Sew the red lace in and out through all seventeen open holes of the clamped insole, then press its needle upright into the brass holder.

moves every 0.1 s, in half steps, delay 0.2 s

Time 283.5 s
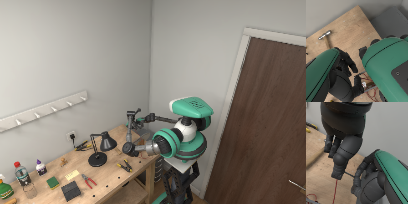C531 R470785609475597500430482569000t517538606i519551608m507545562r490543556l478542550e577773615 L465786601543589484562458434000t518464607i518442608m507457574r490460566l478461560e463758511

Lt500498500i500505500
Lt500497500
Lt500501499i500501499
Lt501495496i502506496m500500499r500500499l500499498
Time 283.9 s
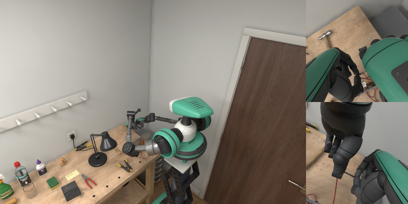C531 R470785609475597500430482569000t517538606i519551608m507545562r490543556l478542550e577773615 L465786601543589484562458434000t517463607i519447609m507457574r490460566l478461560e463758511

Lt502488492i503512492m500500497r500500497l501500497
Lt502484490i503515489l501500497
Lt502485491i502514490m500500497r500500497l501499497
Lt502484491i503515490m500500497r500500497l501500497
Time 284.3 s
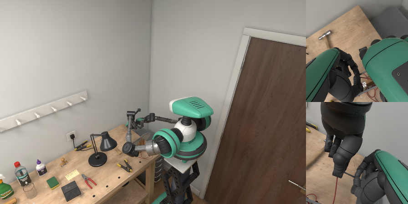C531 R470785609475597500430482569000t517538606i519550608m507545562r490543556l478542550e577773615 L465786601543589484562458434000t517462605i519449607m507457571r490460563l479461557e463758511

Lm500500497r500500497l500500498
Li503515489m500500497r500500497l500500498
Lm500500497r500500497l500500498
Rt502512493i502490493
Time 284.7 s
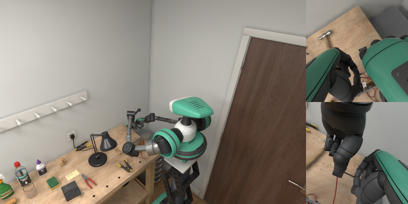C531 R470785609475597500430482569000t517538606i519550608m507545562r490543556l478542550e577773615 L465786601543589484562458434000t517461606i519449608m507456567r491460560l479460554e463758511

Rt501504498i501496498 Lm500500497r499499498l500499498
Rt500499500i500501500
Rt500499500
Rt500498500i500502500 Lm500499499r500498499l500499499
